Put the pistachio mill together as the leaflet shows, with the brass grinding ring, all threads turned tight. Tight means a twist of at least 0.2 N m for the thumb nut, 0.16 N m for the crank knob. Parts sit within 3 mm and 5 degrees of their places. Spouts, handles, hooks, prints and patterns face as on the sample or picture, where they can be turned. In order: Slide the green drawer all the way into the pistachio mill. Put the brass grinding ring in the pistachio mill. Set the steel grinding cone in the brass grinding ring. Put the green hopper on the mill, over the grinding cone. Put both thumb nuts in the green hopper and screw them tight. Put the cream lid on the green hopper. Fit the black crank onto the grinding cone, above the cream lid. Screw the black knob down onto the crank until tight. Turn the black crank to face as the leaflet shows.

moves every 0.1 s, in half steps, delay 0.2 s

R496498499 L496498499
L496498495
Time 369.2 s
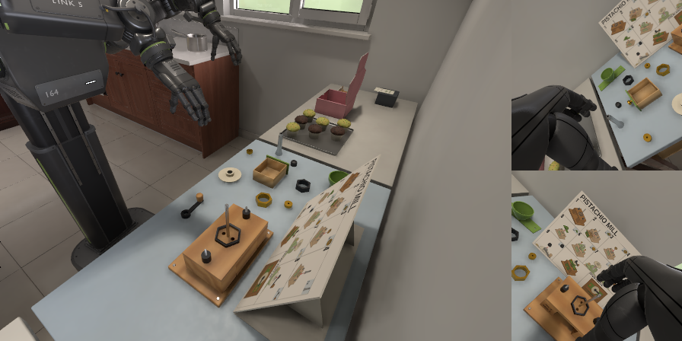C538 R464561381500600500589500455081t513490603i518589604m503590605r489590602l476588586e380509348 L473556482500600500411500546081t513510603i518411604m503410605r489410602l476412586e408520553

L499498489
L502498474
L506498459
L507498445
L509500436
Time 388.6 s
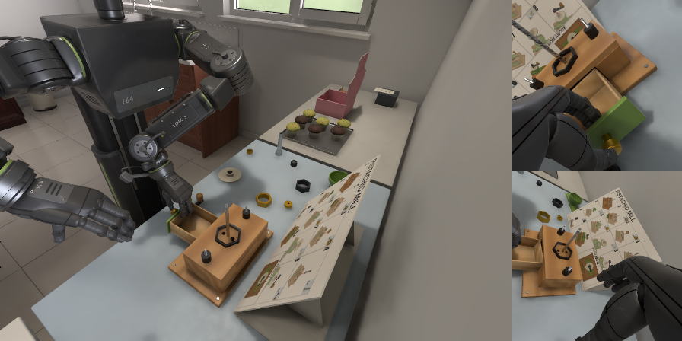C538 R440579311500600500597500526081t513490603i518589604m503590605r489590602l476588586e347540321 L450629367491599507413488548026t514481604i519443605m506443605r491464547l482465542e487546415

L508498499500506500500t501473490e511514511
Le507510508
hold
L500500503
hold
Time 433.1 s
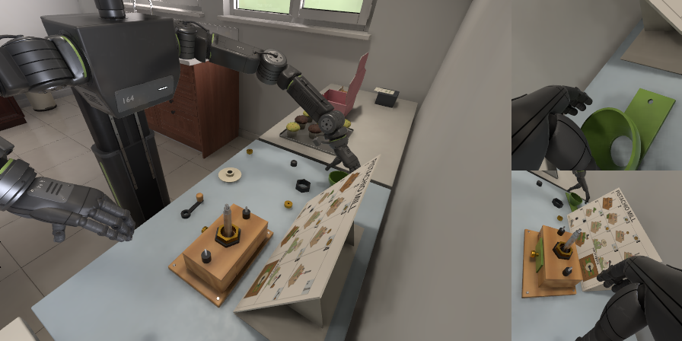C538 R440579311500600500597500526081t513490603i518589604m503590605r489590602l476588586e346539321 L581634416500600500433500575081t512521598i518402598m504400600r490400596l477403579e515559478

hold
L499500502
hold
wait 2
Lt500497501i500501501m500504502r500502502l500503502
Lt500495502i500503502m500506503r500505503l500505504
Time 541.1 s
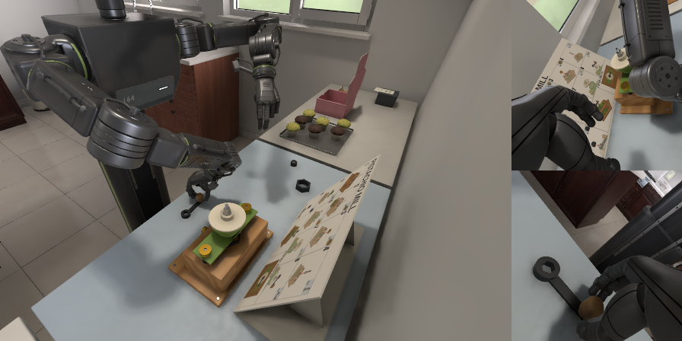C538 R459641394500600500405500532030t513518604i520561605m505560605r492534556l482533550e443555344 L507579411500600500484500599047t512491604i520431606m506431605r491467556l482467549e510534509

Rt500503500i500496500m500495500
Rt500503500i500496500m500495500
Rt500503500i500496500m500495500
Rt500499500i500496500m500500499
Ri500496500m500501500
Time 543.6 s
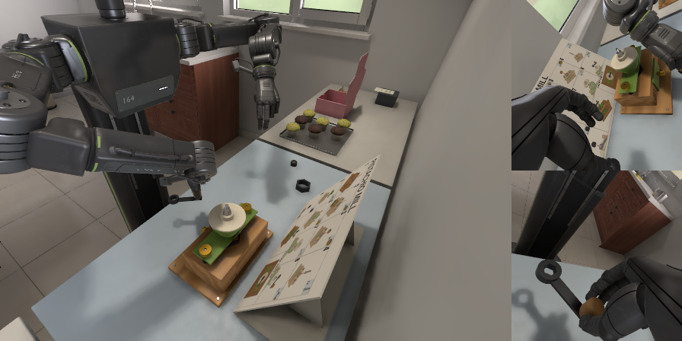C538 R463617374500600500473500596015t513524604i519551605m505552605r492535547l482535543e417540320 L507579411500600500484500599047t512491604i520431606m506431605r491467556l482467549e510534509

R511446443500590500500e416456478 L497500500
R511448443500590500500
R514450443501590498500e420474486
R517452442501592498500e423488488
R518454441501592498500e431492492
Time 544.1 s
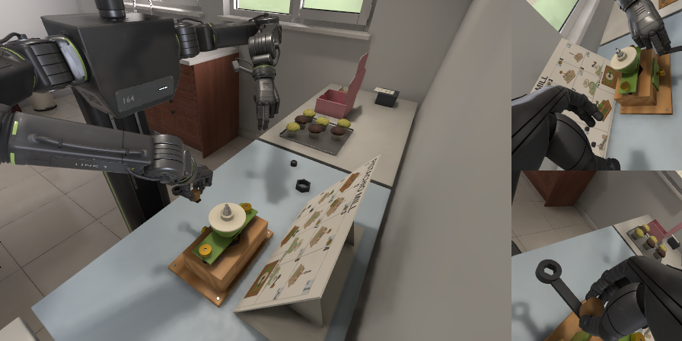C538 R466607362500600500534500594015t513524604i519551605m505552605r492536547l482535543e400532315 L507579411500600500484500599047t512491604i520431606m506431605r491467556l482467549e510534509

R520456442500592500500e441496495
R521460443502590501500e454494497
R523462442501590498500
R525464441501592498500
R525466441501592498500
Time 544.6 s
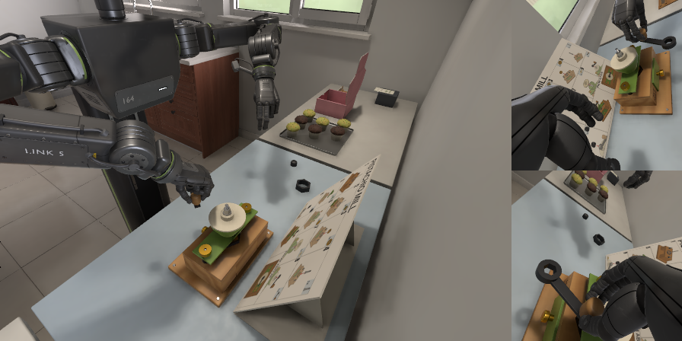C538 R470598350500600500583500556015t513524604i519551605m505552605r492536547l482535543e386530313 L506579411500600500484500599047t512491604i520431606m506431605r491467556l482467549e510534509

R525468441500592500500
R525470441500590500500
R526472444498586499500
R524474450498578499500
R518480461498562499500
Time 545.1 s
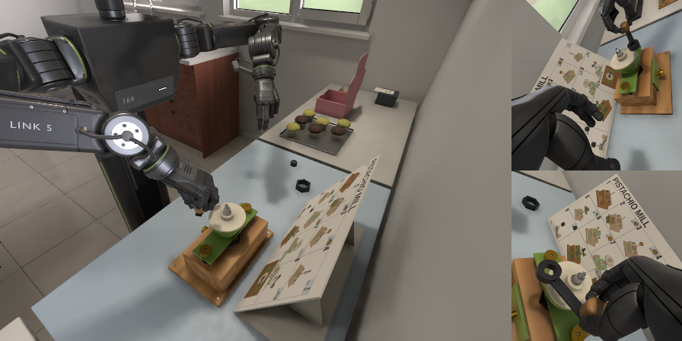C538 R475592338499600501600501498015t513524604i519551605m505552605r492536547l482535543e384527313 L506579411500600500484500599047t512491604i520431606m506431605r491467556l482467549e510534509

R514486473498544499500e523490503
R508492483498526499500e516490502
hold
hold
R497498500
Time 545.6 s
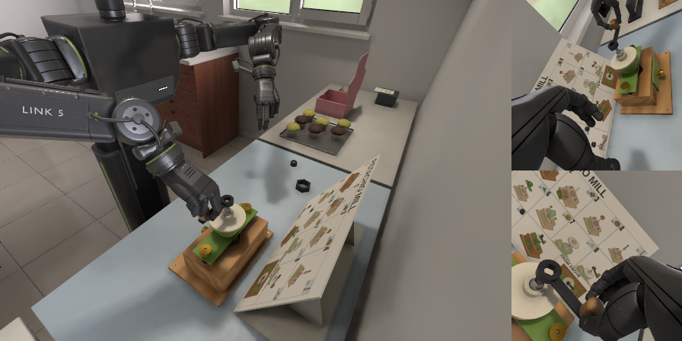C538 R478589332500600500593500464015t513524604i519551605m505552605r492536547l482535543e388525314 L507579411500600500484500599047t512491604i520431606m506431605r491467556l482467549e510534509

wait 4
R498498503
hold
hold
Rt500518493
hold
hold
R502500501502494501500
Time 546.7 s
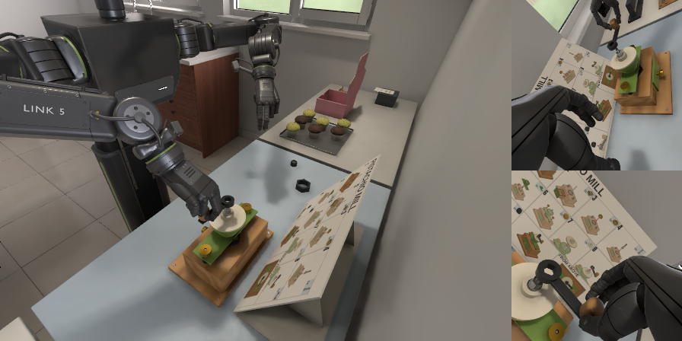C538 R478589332500600500593500463015t513524604i519551605m505552605r492536547l482535543e388525314 L507579411500600500484500599047t512491604i520431606m506431605r491467556l482467549e510534509

R506500499503488500500
R510500497503480500500
R511500496504472498500
R514500495504468498500
R514502495504466498500
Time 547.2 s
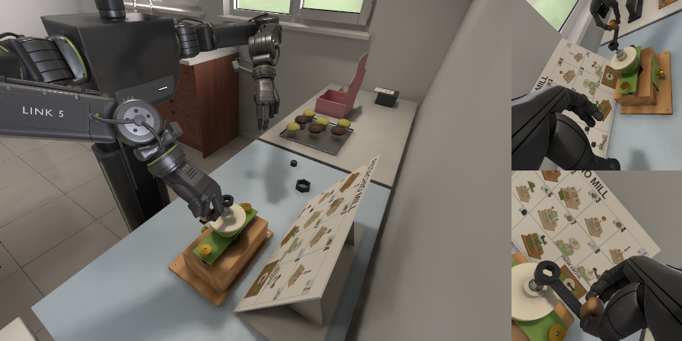C538 R479589332500600501595500468015t512524604i519551605m505552605r492536547l482535543e388525314 L507579411500600500484500599047t512491604i520431606m506431605r491467556l482467549e510534509

R516502495504466498500
R516502495506466499500
R516500495506466499500
R515500494506466499500
R514502495504466498500
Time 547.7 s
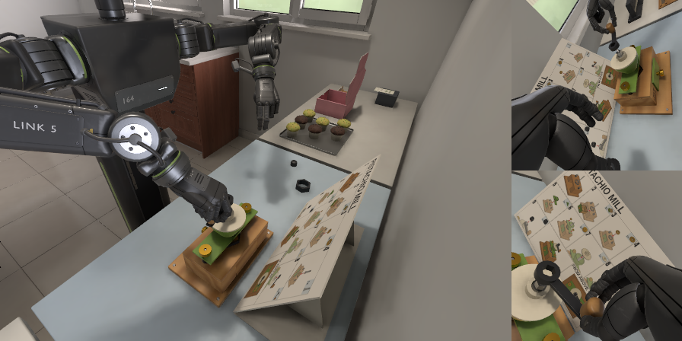C538 R483590331500600504599500490015t512524604i519551605m505552605r492536547l482535543e389526314 L506579411500600500484500599047t512491604i520431606m506431605r491467556l482467549e510534509

R514504495504468498500
R510506497504476498500e517508501
R506508499501486498500e514506501
R502506504496492499500
R501504506489496501500
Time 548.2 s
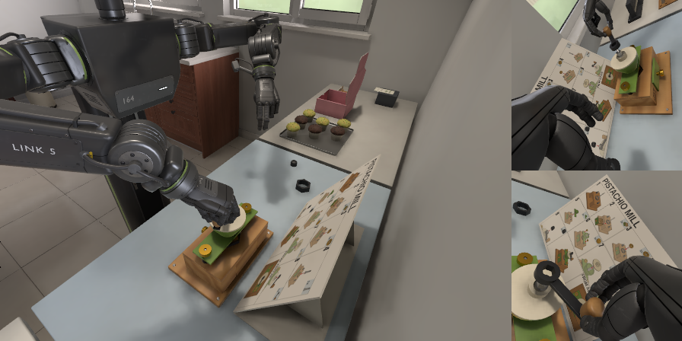C538 R486591329499600507599500512015t512524604i519551605m505552605r492536547l482535543e391529313 L506579411500600500484500599047t512491604i520431606m506431605r491467556l482467549e510534509

R498502509483498502500
R499500512480500502500
R499498512482500501500
R500496510484500501500t502518495
hold
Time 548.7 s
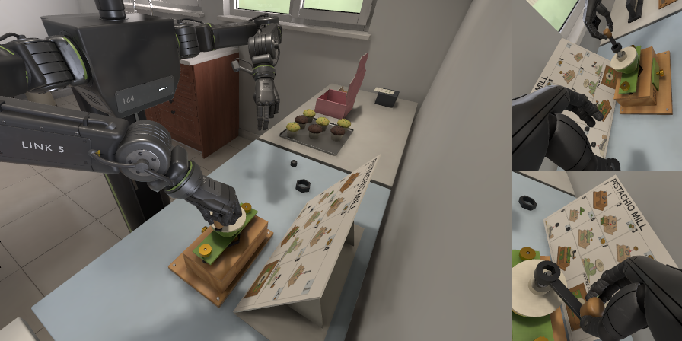C538 R486592330498600500599502515015t512524604i519551605m505552605r492536547l482535543e393527314 L506579411500600500484500599047t512491604i520431606m506431605r491467556l482467549e510534509

R498498503494500501500
hold
hold
hold
R499502502502502501500
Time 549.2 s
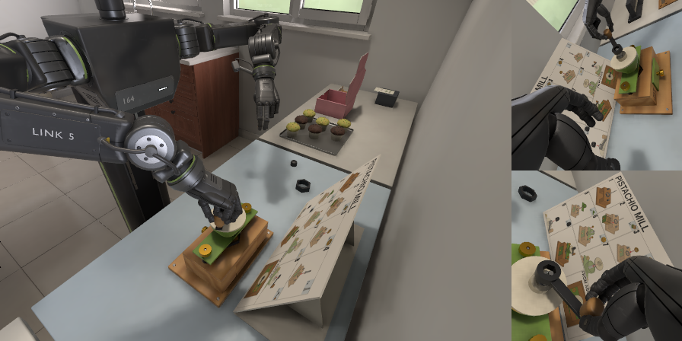C538 R486592331498600493599503515015t513524604i519551605m505552605r492536547l482535543e394525315 L507579411500600500484500599047t512491604i520431606m506431605r491467556l482467549e510534509

R500506503502504501500
R500508503
R499508502
R498506499
R497502498
R496502495502500501500
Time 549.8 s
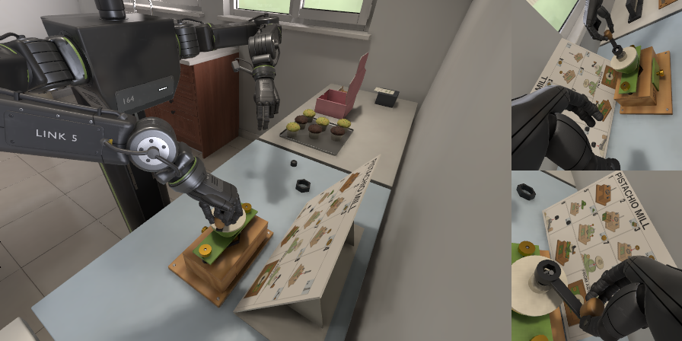C538 R486593331497600494599504513015t512524604i519551605m505552605r492536547l482535543e395525315 L507579411500600500484500599047t512491604i520431606m506431605r491467556l482467549e510534509

R498502493
R497508490510500500500
R497512490517500498500
R496516492525500497500
R496520495525500497500
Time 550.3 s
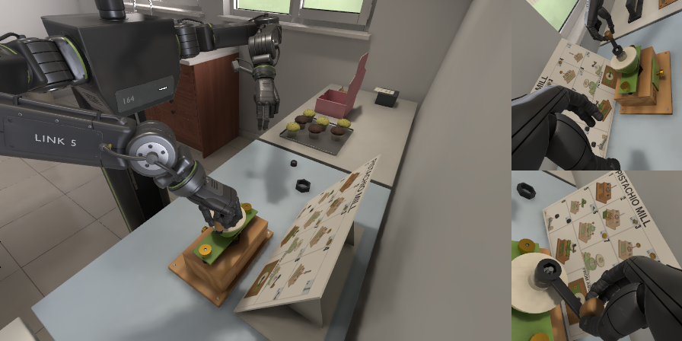C538 R486594330496600495599504513015t512524604i519551605m505552605r492536547l482535543e395526314 L507579411500600500484500599047t512491604i520431606m506431605r491467556l482467549e510534509

R497514498520500498500
hold
hold
hold
hold
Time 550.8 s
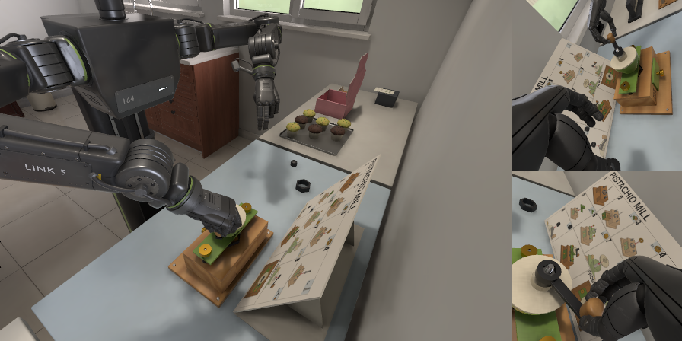C538 R486598329498600509599501514015t513524604i519551605m505552605r492536547l482535543e393532313 L506579411500600500484500599047t512491604i520431606m506431605r491467556l482467549e510534509

hold
R499500502
R499502502500502500500
R495504504502506501500
R491504505502512501500e502488501
R484502505500524503500e492480501
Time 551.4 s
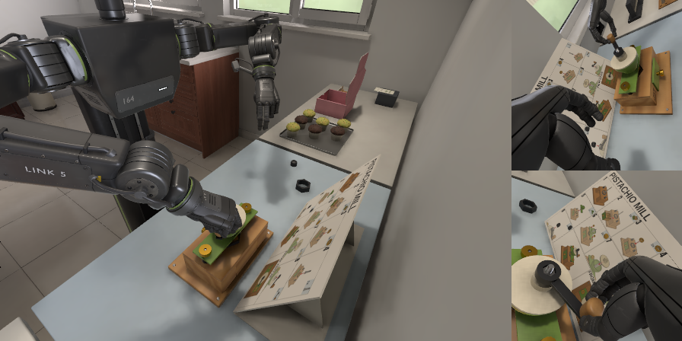C538 R486598329498599510599501513015t513524604i519551605m505552605r492536547l482535543e393532313 L507579411500600500484500599047t512491604i520431606m506431605r491467556l482467549e510534509

R478500506499532502500e487484500
R474500508499540502500e477498497
R473498509500544500500e477500497
R474498510500544500500
R476498512500542500500
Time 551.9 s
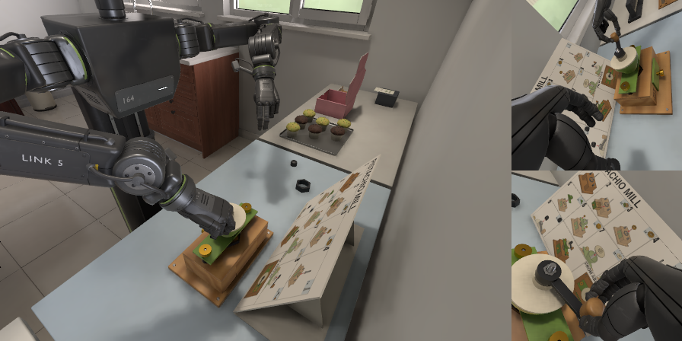C538 R483599330498599510600503495015t513524604i519551605m505552605r492536547l482535543e391530313 L506579411500600500484500599047t512491604i520431606m506431605r491467556l482467549e510534509

R481498511501536498500
R487498507501526498500
R491498505501516498500
R495498504500508500500t501513496i499494498m500494498r499501499
hold
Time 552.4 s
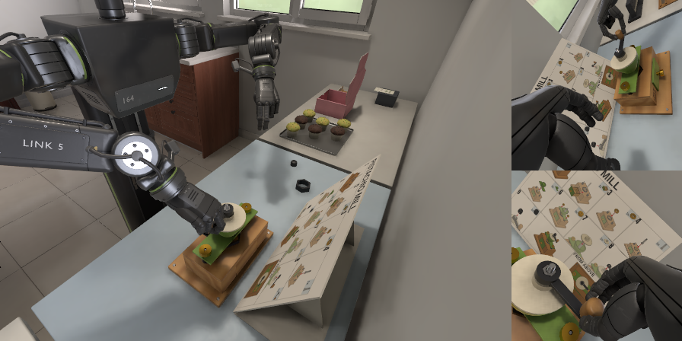C538 R479599331501599511596502471015t513524604i519551605m505552605r492536547l482535543e387530313 L506579411500600500484500599047t512491604i520431606m506431605r491467556l482467549e510534509

hold
hold
hold
Rt500506499i500497499m500497499 L502504507t501498500i500501500m500501500
Rt500500501i500499500m500499500 L510512513500498500500t501491500i500504500m500504500r500500498
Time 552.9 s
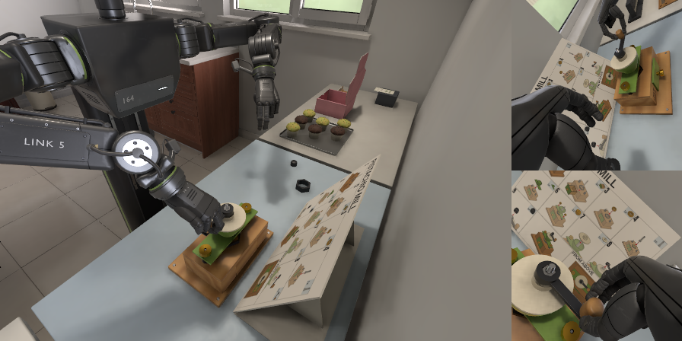C538 R479599331501599511595502468016t513524604i519551605m505552605r491536547l482535543e387531313 L507579411500600500484500599047t512491604i520431606m506431605r491467556l482467549e510534509

Rt500499500i500501500m500501500 L523528526500496500500t501497500i500501500m500501500r500500499
Rt500499499i500502500m500502500 L535542537500492500500t501490499i500505499m500505499r500499499l501500499
Rt500499499i500503500m500503500 L548558550500490500500t500502500i500500499m499500500r500500501l500500501
Rt500498500i500503500m500503500 L557568560500488500500i500499500m500499500
R497492500t500493500i500510500m500509500r500499503l500498502 L563574566500486500500m500498501
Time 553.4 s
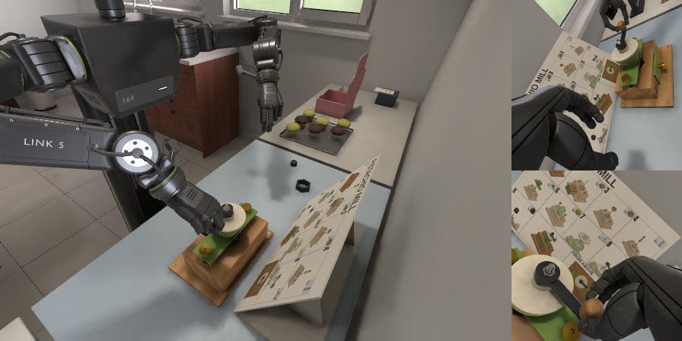C538 R479599331501599511595502468020t512521604i520553605m505554605r491536547l482535543e387530313 L510584414500600500482500598035t513483604i520435605m506435605r492466555l482467549e509536512

R497484500i500510500m500509500l500499502 L564578567501486498500
R495472496r500498506l501498505 L564580567501486498500
R493460492r500500504l501499503 L566580569501486498500
R486450482500496500500r500500503 L566580569501486498500
R475446473498492499500m501500500r500500502l500500501 L566580569501484498500
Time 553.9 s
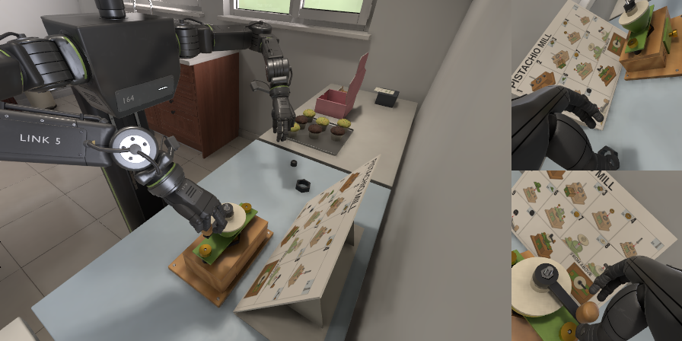C538 R479596331501599511595502468037t512514604i520564605m505564605r491534551l482533547e387530313 L523599427499600500473500596042t513487604i520433605m505433605r492467556l482467550e503541521

R454450462497482500500l500500501 L566578569500484497500
R432456457494474501500l500500501e418500505 L566578569500484497500
R410464453493462499500r500500501l500500501e401510510 L564578567500486500500
R396468452493454499500l500500501e389522515 L563576566500486500500
R387472450493448499500l501500501 L559570561501488498500e506510492
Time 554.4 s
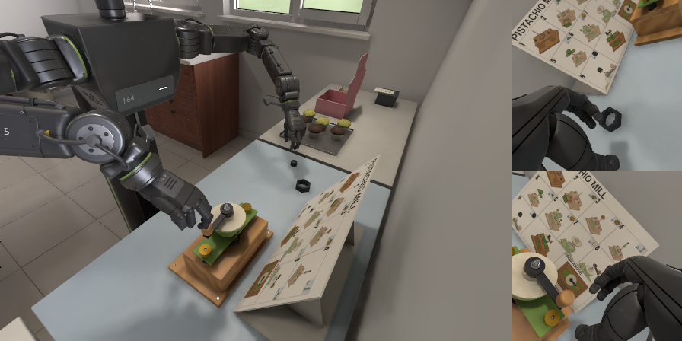C538 R471587325500600509597502478038t512514604i520565605m506564605r491535554l482533548e377528313 L537615440499600500463500593042t513487604i520433605m505433605r492467556l482467550e500545525

R384472450491446498500r500499501l501500501 L553562556501488498500
R389474454491448498500 L541546542
R399478460491454498500 L529534530501492498500
R422482470496464499500 L517518518
R445488480497474500500
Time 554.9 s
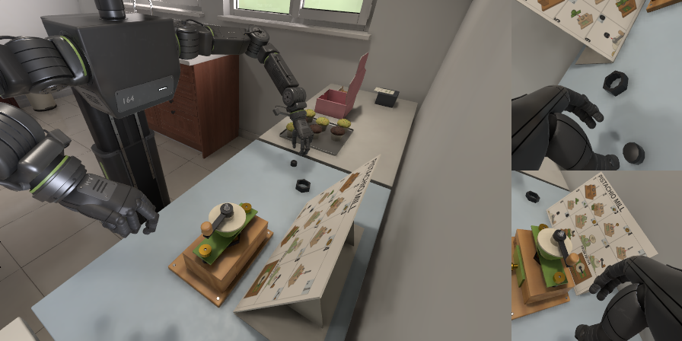C538 R450581315500600503599500511038t512514604i520565605m506564605r491534555l482533550e355535317 L547628451499600500456499590042t513487604i520433605m505433605r492467556l482467550e500547525

R467492487 L502502504
hold
hold
hold
hold
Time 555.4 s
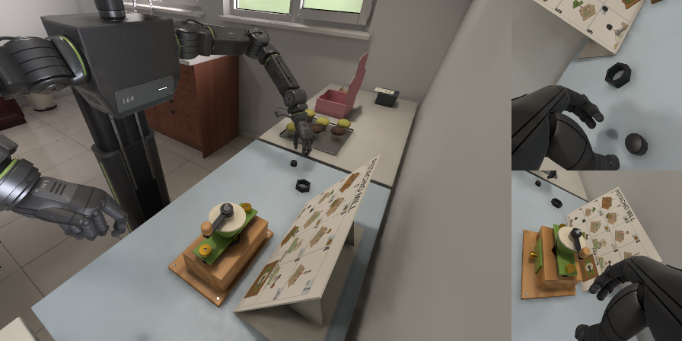C538 R441579311500600501597500525038t512514604i520565605m506564605r491534555l482533550e348539320 L549630453500600501455499589042t513487604i520433605m505433605r492467556l482467550e501548524

L496504499
L491512498
L485524496498500499500
L479536494
L478546493
L481550492
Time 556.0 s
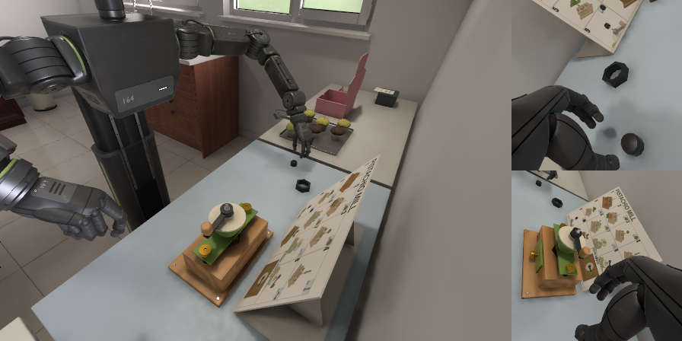C538 R441579311499600501597500525038t512514604i520565605m506564605r491534555l482533550e348539320 L548632452500600500455500589042t513487604i520433605m505433605r492467556l482467550e501548524

L486548495
L492540497
L496530499
L497520500
L498512503
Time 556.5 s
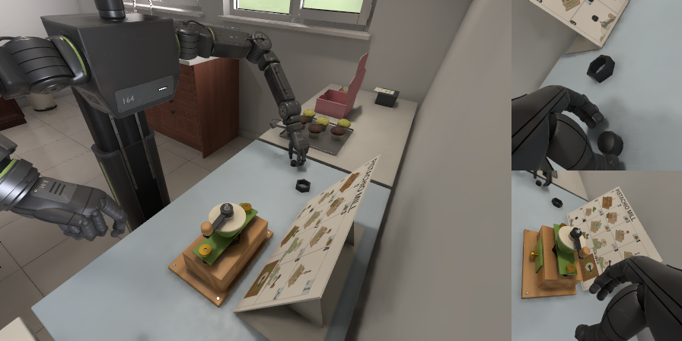C538 R441579311499600501597500525038t512514604i520565605m506564605r491534555l482533550e348539320 L545641451500600500455500589042t513487604i520433605m505433605r492467556l482467550e502552521

hold
hold
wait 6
Lt500494500i500505500m500505500
hold
Li500505500m500505500
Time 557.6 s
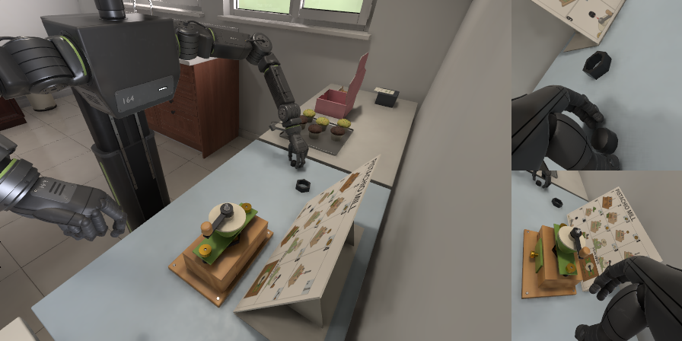C538 R441579311499600501597500525038t512514604i520565605m506564605r491534555l482533550e348539320 L545644451500600500455500589042t513487604i520433605m505433605r492467556l482467550e503553520

Lt500496500i500505500m500505500
Lt500496500i500505500m500506500
Lt500496500i500505500m500506500
Lt500496500i500505500m500506500
Lt500501500i500506500m500501500
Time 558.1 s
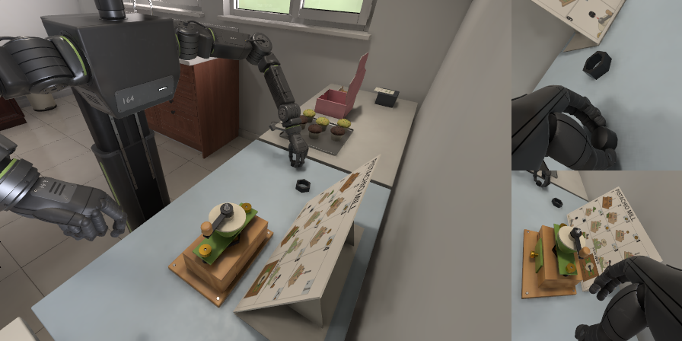C538 R441579311499600501597500525038t512514604i520565605m506564605r491534555l482533550e348539320 L545644451500600500455500589026t513480605i520441605m505441606r492467556l482467550e503553520

Lt500496499i500502499m500502499
Lt500489498i499503499m500504498r500499498l501500498
Lt501484496i499504498m500506497r500500497
Lt501488497i499504499m500505498
L499496502i499505499r500500498l501500498
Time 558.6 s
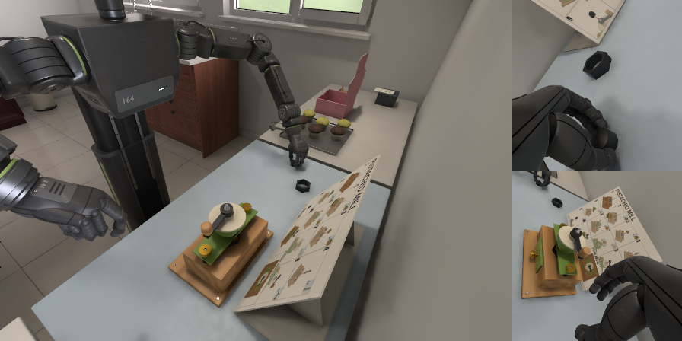C538 R441579311499600501597500525038t512514604i520565605m506564605r491534555l482533550e348539320 L545644451500600500455500589022t513479605i520445605m505444606r492466555l482467550e503553520

L499490502m499506498r500500498
L498480496r500500498l500500498
L493466489500498500500m500507498r500500498l500500498
L482456471500494500500i500506498r500500498
L470448451500490500500t501489497r500500498l500500498
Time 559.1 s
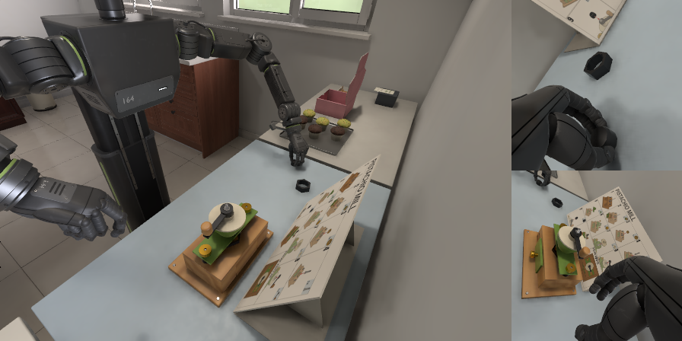C538 R441579311499600501597500525038t512514604i520565605m506564605r491534555l482533550e348539320 L545643451500600500455500589021t513478604i520444606m505444605r492467552l483467547e503553520

L460444428500484500500i499506498r500500498
L452440409500478500500t501487496i499506498r500499498l500499498
L446436397498472499500t501486496m499508497e521506466
L442432392498470499500i499507498
L442428389498468499500r500499499l500499499
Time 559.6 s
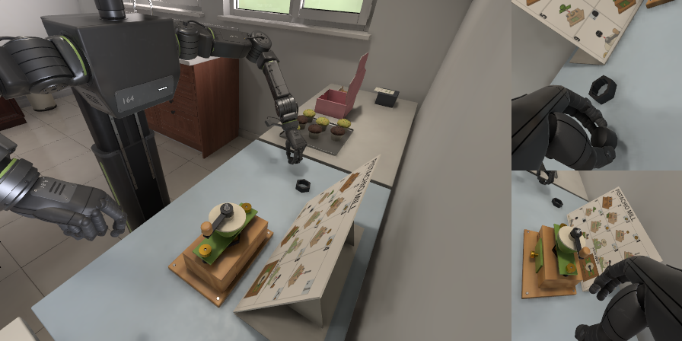C538 R441579311499600501597500525038t512514604i520565605m506564605r491534555l482533550e348539320 L539633441500600501449499586021t513478604i520445605m506444606r492466549l482466544e503552520

L440426388498468499500
L440426388498468499500
L437428388498470499500
L436430387500472500500t500486496r499499500e540502379
L434434386500472500500e537494367
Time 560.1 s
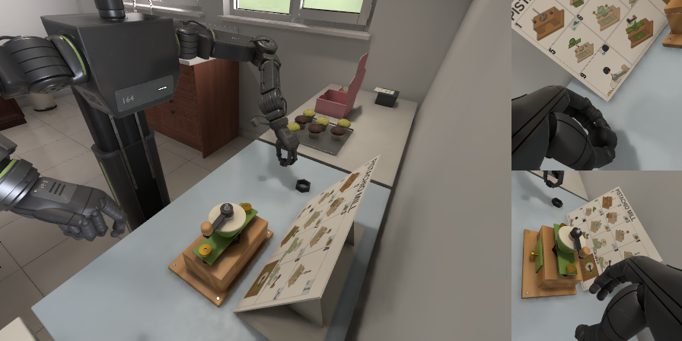C538 R441579311499600501597500525038t512514604i520565605m506564605r491534555l482533550e348539320 L528619419500600500432500573020t513478604i520445605m505445605r492465547l482465543e509554509

L434436383500472500500e532474351
L432442382500474500500e524450339
L430446378500476500500e512430332
L429450376500478500500e495414327
L429454376498480499500e474404325
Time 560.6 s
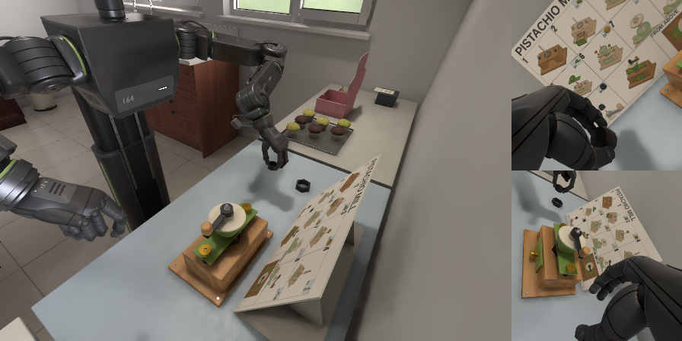C538 R441579311499600501597501525038t512514604i520565605m506564605r491534555l482533550e347539320 L516607395500600500419500558020t513478604i520445605m505445605r491464547l482465543e516551482

L426458377498482499500e454402330
L426462377498482499500e435408336
L426466377500482500500e416416341
R499498504 L428468381500484500500e410438359
L435472388498486499500e417478382
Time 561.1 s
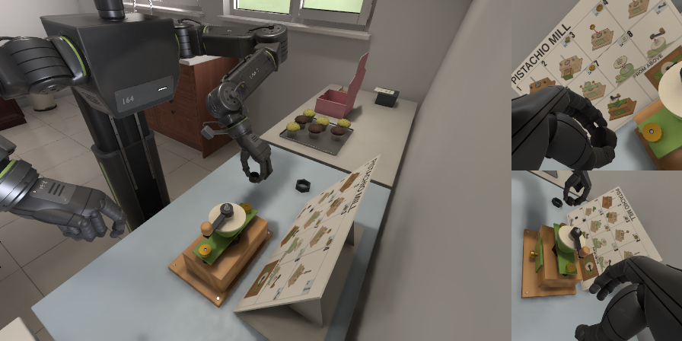C538 R441579310499600501597500525038t512514604i520565605m506564605r491534555l482533550e347539320 L502598370500600500411500547020t513478604i520445605m505445605r491464547l482465543e512534448

L444476409498490499500e433510410
L457482431498492499500e449518438
L472490458e463514456
hold
hold
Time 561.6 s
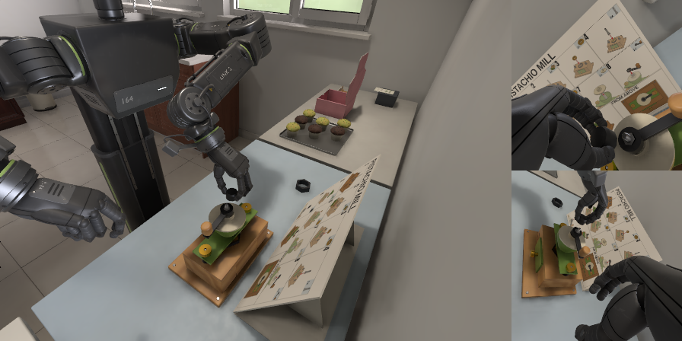C538 R441579310499600501597500525038t512514604i520565605m506564605r491534555l482533550e347539320 L489593349500600501407500538020t513478604i520445605m505445605r491464547l482465543e497528426

L497498500497500500500
hold
hold
hold
hold
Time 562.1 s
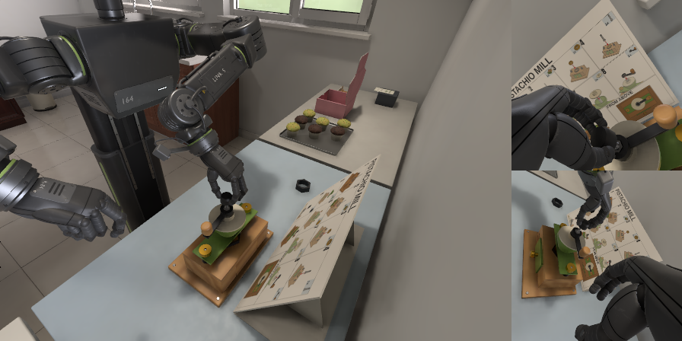C538 R441579311499600501597500525038t512514604i520565605m506564605r491534555l482533550e347539320 L488593346500600500407500537020t513478604i520445605m505445605r491464547l482465543e494529423

hold
L501498506
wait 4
L499502502501500498500
L496506502504500495500
L496512502502500494500
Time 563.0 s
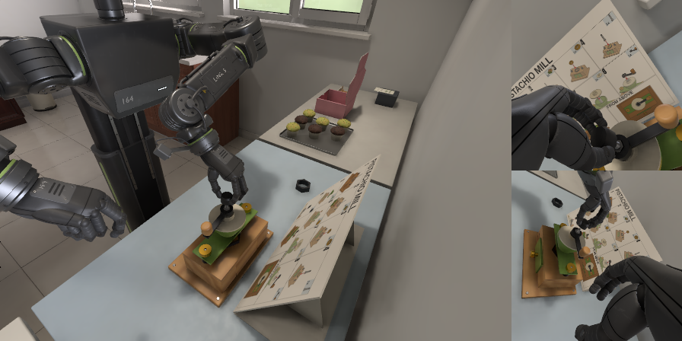C538 R441579311499600501597500525038t512514604i520565605m506564605r491534555l482533550e347539320 L488593346500600500407500537020t513478604i520445605m505445605r491464547l482465543e495529423

L496514502502500494500e487502487
L496514502
L498510503
hold
hold
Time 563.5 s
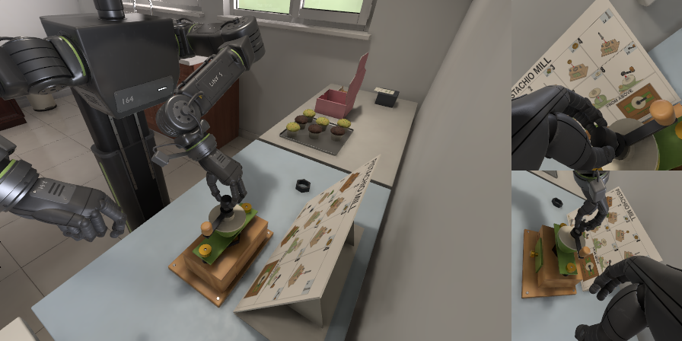C538 R441579311499600501597500525038t512514604i520565605m506564605r491534555l482533550e347539320 L487595346503600501407502537020t513478604i520445605m505445605r491464547l482465543e493529422

hold
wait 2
L500500503499500502500t501483495i498509498m501510496
L500502503498500503500t501482495e504512501
L502504504498500506500i498510497e509518505
L502506504498500506500t501481494e511524506
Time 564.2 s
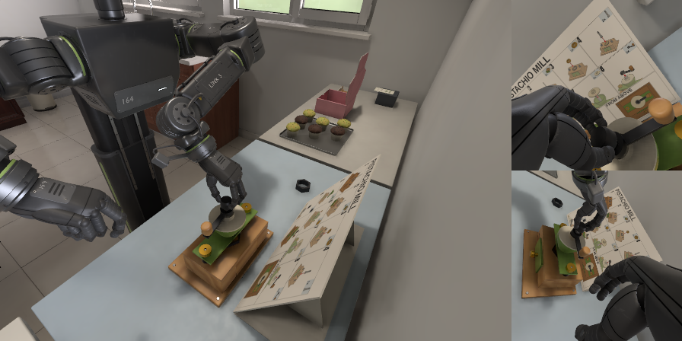C538 R441579311499600501597500525038t512514604i520565605m506564605r491534555l482533550e347539320 L487596346503600501407502537020t513478604i520445605m505445605r491464547l482465543e493529421

L502506504t500487497i499507498m499507497r500499499
L502504504499508502500i499506498
L500502503499546502500e531514532
L499500504499590502500t501486496
L499498504499622502500t501484495i499507498m500508497
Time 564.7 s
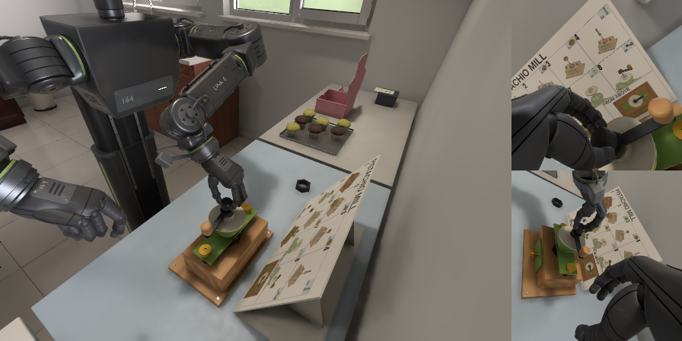C538 R441579311499600501597500525038t512514604i520565605m506564605r491534555l482533550e347539320 L488597346500600500407500538021t513478604i519445605m505445605r491464547l482465542e495532423

L499498504500636500500t501482494i499508498
L498498503498640499500t500480494i499509498m500509497
L498498503497640500500t499481494
L498496503496638502500t498482494i499510497
L499496502496636502500
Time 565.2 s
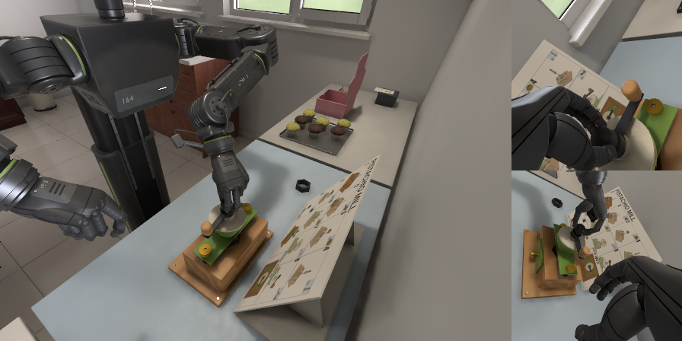C538 R441579311499600501597500525038t512514604i520565605m506564605r491534555l482533550e347539320 L488598346500600502457498590020t515477604i519445605m506445605r491464547l482465542e505535435

L500496503496636502500
L500496503496638502500
L499498504496640505500e453560433
L498498503496638505500e433528410
L496496505495604506500
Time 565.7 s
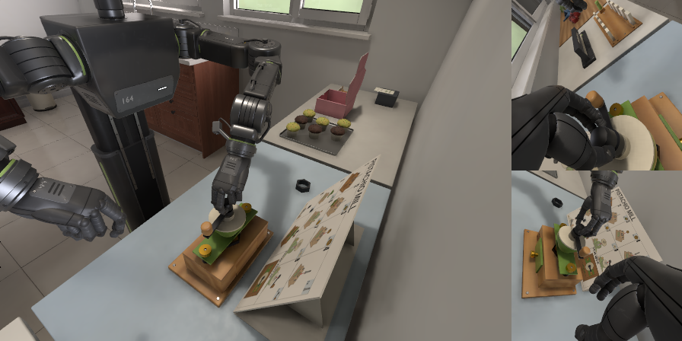C538 R441579311499600501597500525038t512514604i520565605m506564605r491534555l482533550e347539320 L487598346502600502547497588020t514477604i520445605m506445605r491464547l482465542e507545438

L495496504496564505500
hold
hold
L498496503t498484495i499508498m500508497
Lt497487497i499506499m500507498
